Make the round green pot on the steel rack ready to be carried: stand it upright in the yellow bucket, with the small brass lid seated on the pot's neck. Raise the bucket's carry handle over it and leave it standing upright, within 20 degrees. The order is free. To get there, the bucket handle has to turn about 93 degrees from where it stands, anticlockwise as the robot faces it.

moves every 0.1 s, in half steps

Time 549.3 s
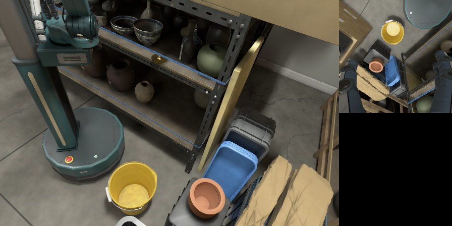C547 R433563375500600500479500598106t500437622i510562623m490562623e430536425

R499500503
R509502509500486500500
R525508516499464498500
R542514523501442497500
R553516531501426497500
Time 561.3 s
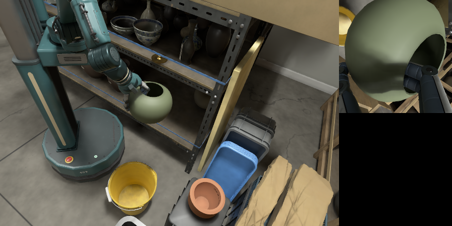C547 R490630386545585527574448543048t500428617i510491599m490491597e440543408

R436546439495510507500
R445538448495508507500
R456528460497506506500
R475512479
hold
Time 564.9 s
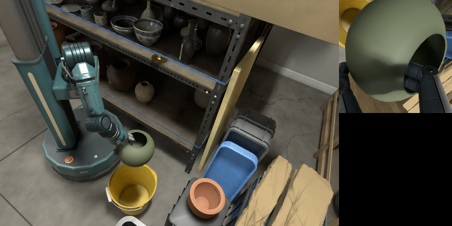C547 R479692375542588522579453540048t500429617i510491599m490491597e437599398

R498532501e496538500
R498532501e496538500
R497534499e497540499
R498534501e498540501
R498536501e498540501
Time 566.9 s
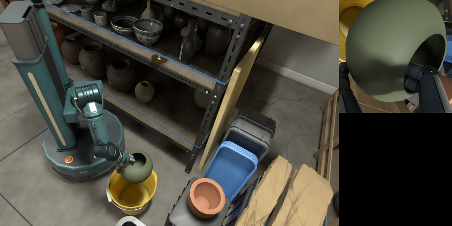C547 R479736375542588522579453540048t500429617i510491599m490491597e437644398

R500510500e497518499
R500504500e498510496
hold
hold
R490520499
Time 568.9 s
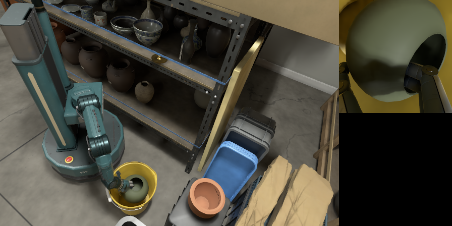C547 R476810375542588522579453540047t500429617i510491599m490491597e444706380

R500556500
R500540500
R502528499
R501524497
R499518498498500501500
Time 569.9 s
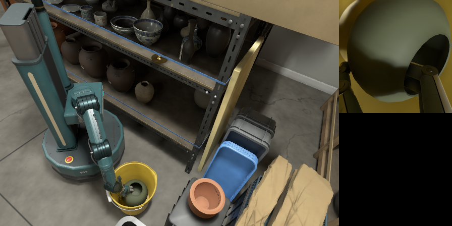C547 R475826374538591519581458541046t500430618i510490597m490491596e441724387

R494500497497500506500t500480485i500497496
R494500497497500506500t500492494i500497496
R496500497t500501501i500497496m500497496
Rt500508506
R500502500498500501500t500510507i500497497m500497497
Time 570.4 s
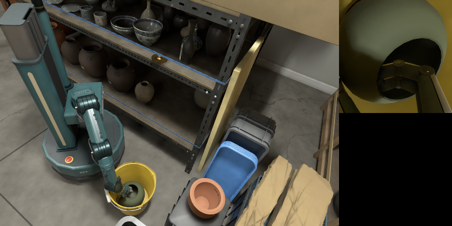C547 R474827373534592518582462542056t500416609i510487593m490486592e442724388

R500498500t500506504
Rt500508506i500497497m500497497
R501498502500500500500t500511507i500497496m500496496
Rt500513508i500497495
Rt500515508i500497495m500496495
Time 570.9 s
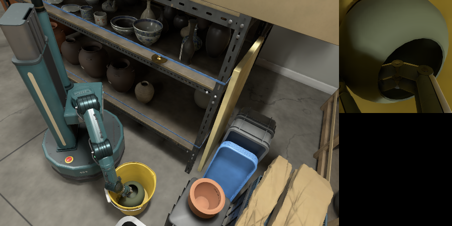C547 R474827373533593517583463542051t500420611i510485593m490485592e442724388

Rt500515509i500503509m500503509
Rt500515509i500508512m500508512
Rt500515509i500514514m500513514
Rt500509505i500516513m500515513
R501504502t500499500i500517512m500517512
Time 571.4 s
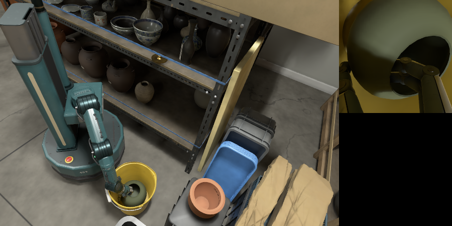C547 R474827373533593517583463542048t500430618i510494605m490492604e442723388

Rt500492495i500514510m500515510
Rt500486490i500510508m500511508
R500498500t500485488i500508506m500507506
Rt500493495i500505505m500505505
Rt500501500i500504505m500504505
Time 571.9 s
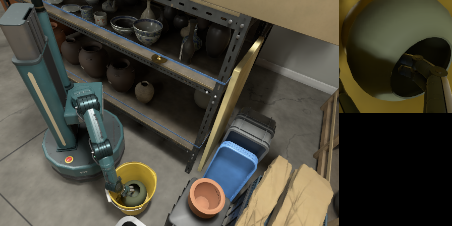C547 R474827373533593517582463542079t500417610i510511619m490510618e442724388

Rt500505504i500503504m500504505
Rt500506504m500503503
Rt500502502
Rt500499499
R500488500t500498499e497490499
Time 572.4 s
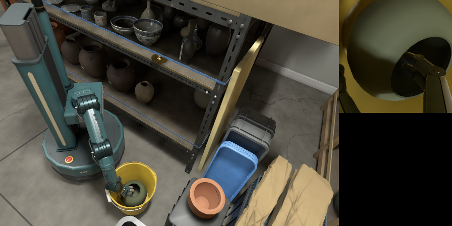C547 R474827373534593517582462542079t500421612i510515623m490515623e442724388

R500472500e497474499
R498458501t500498499e499458498
R499450503t500498498e503448494
R499448503e505446493
R499452503e503452496
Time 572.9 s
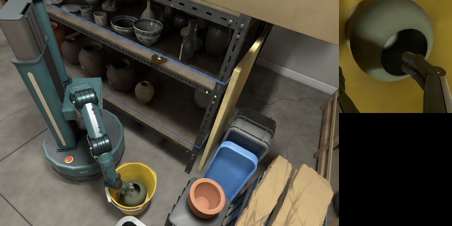C547 R474815373534593517582462542082t500419610i510515623m490515623e443712387

R500460500t500499500e499462503
R500472500e494480510
Re493494508
R498496501t500501501
hold
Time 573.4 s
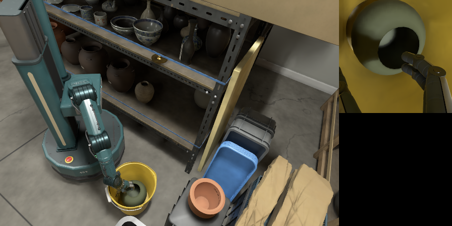C547 R474810373534593517582462542083t500418611i510515623m490515623e442707388

hold
hold
R505470502t500517510i500510500m500511501
R508440502499500503500t500530511m500511500
R509414504498500505500
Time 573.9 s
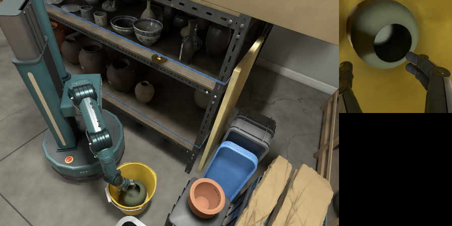C547 R475802373532593516583464542071t500437621i510522623m490523623e445699384

R511400508498500505500t500519504i500505500
R510394510498500505500t500516500m500502500
R510392510498500505500t500518500
R510392519500502504500t500518500
R510394527503506505500t500515500
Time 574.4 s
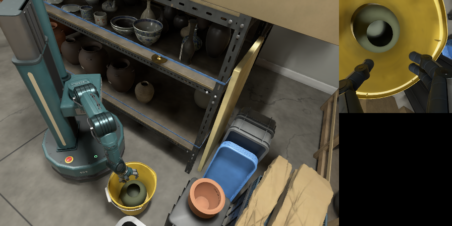C547 R478773376528595514585468542048t500463622i510526623m490526623e452667383

R508398536507510505500t500512500
R509402545509512504500t500503499i500497499m500497499
R507404551509514504500t500512497i500489497m500489497
R506406554510514506500t500504500i500498500m500498500
R505406556512516505500t500513498i500493499m500493499
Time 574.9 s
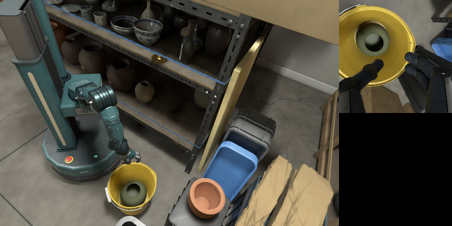C547 R480749387526595517590470530029t500476621i510519622m490520621e452642395

R505406556512516505500t500498501i500506501m500506501
R507406555512516505500m500505501
R507406555510516506500i500506501
R507406555510516506500
R507406555512516505500
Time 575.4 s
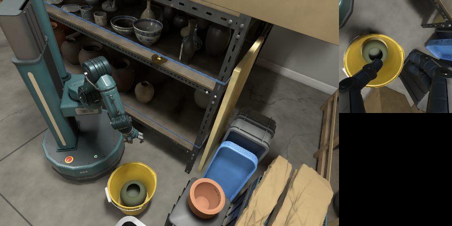C547 R482720404525594522595472511036t500474622i510525623m490525623e444623415

R506408554512516505500
R506408554512516505500
R507406555511516503500
R507406555509516504500
R507406555510516506500
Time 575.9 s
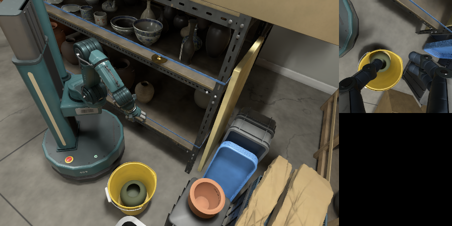C547 R484695419524593527597476494037t500474622i510525623m490525623e432616435

R507406555512518505500
R507406555512518505500
R510408556512516505500
R510408556512516505500
R508406557514516504500
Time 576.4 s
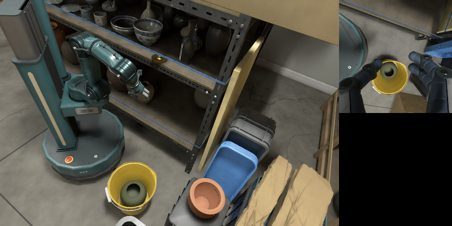C547 R486672433524592531596482478037t500474622i510525623m490525623e424616447

R508406557514516504500
R509406554512516505500
R509406554511516503500
R510408556511516503500
R511408558512516505500
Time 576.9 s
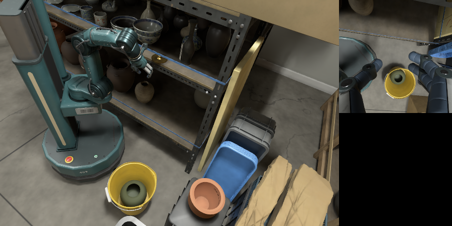C547 R488644450526590536591490460037t500474622i510525623m490525623e425616452

R513408559512514505500
R524414562510510501500
R533422566509506500500
R543440572
R549462574503500501500
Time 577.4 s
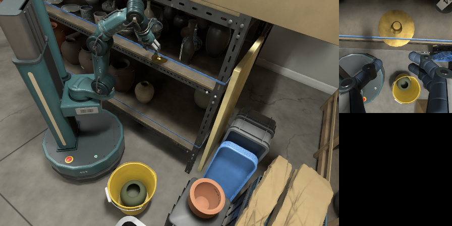C547 R495624468527588539588494453037t500474622i510525623m490525623e439616454

R547486566
R536500551501498502500
R519502526
R505500509
hold
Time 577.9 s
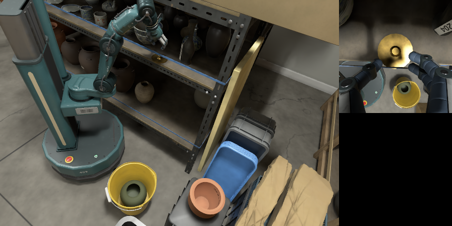C547 R502624477525588539589495454037t500474622i510525623m490525623e450617458

R499500498
hold
hold
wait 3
R498498496
hold
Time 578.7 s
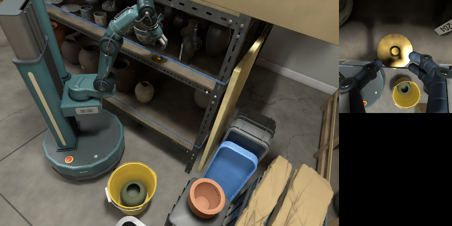C547 R502624477525588539589495454037t500474622i510525623m490525623e450617458

hold
R499500498
hold
R503510505498502501500
R510526519495502503500
R512540526491500505500
R509546520488500507500
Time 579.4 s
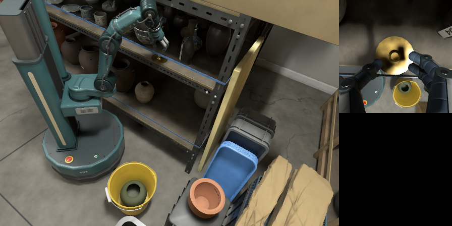C547 R504628479524590537588496453037t500474622i510525623m490525623e448617461

R503542510488500507500
R501538502489500506500
R499532498493500504500
R497526499495500503500
R496518497495500503500
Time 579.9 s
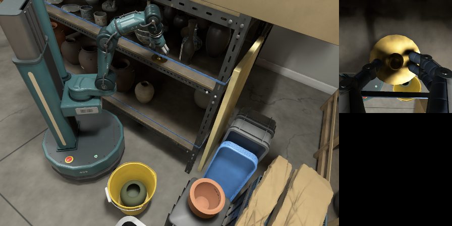C547 R505640481519594528589496454037t500474622i510525623m490525623e445616463

R499508498
hold
hold
Rt500504500i500496500m500497500
Ri500495500m500496500
Rt500504500
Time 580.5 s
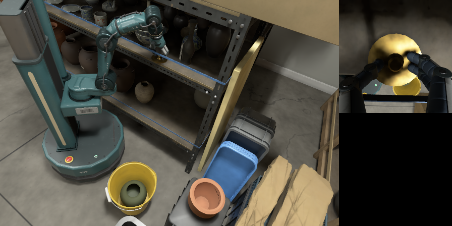C547 R505641481518595526589496454031t500477622i510522623m490524623e445616464

Rt500504500i500495500m500496500
Rt500504500i500495500m500496500
Rt500504500i500495500
Rt500504500i500495500m500496500
Rt500504500i500495500
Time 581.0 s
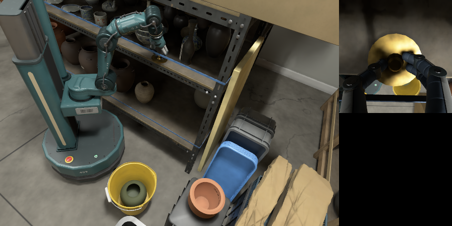C547 R505641481518595526589496454021t500482622i510515623m490521623e445616464

Rt500504500i500495500m500496500
Rt500502500i500495500m500501500
Rt500499500i500495500
Rt500504499i500497499m500498500
Rt500509497i500493497m500494499
Rt500514495i500490495m500490498
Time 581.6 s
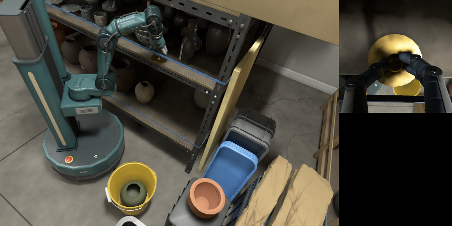C547 R505641481518595527589496454016t500485622i510511623m490519622e445616464

Rt500512495
Rt500512495i500489495
Ri500490497m500494499
Rm500493499
hold
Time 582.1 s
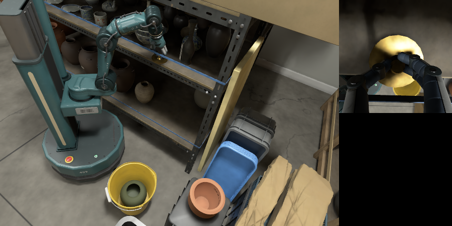C547 R505641481518595526589496454009t500489621i510510623m490515621e445616464

Ri500490496
hold
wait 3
R501492502505502497500
R504484507509500495500
R507482512511500494500t500511496m500492497
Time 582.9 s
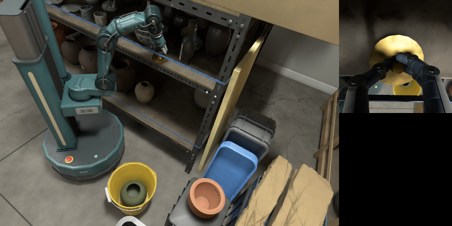C547 R505640482519594528588496453007t500489621i510507622m490515622e445616463

R509484518512500493500t500506498i500497499m500493498
R509480518513500491500
R508472511513500491500t500507497i500496498m500492497
R502458504514500492500t500509497i500495498m500491497
R497446495514500492500t500510496i500494497m500489496
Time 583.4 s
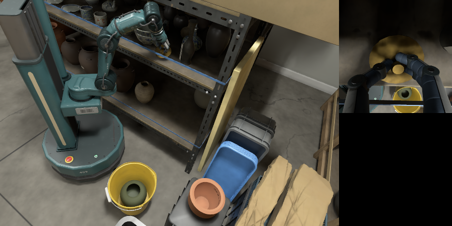C547 R508632486526588540588495453007t500490621i510507622m490515622e446616463

R493442488515500490500
R490446485513500491500t500511495i500493497m500488496
R492466489508500494500i500494498
R495488496
hold
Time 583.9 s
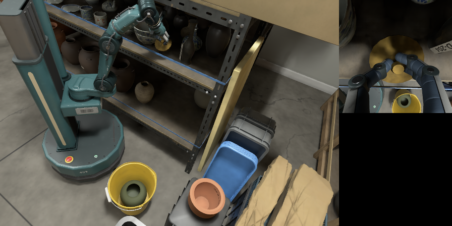C547 R506622484532582547588494452006t500490621i510506622m490515623e449617460

hold
R484498475
R469496451499500503500
R455496433496500505500
R451502426493500504500
